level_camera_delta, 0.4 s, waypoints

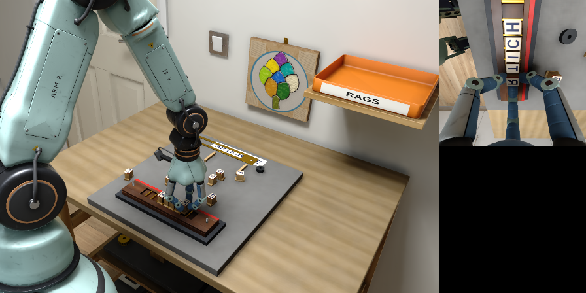R -57 660 777, 0 100 0, 90 0 44, 14, tips 0 -18 147, 16 9 146, -7 5 143. Base. Camera 739, 2 53 85, 100 -4 0

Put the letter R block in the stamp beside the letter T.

R500505500501500502486t500509496i492489495m501499500 B500500500
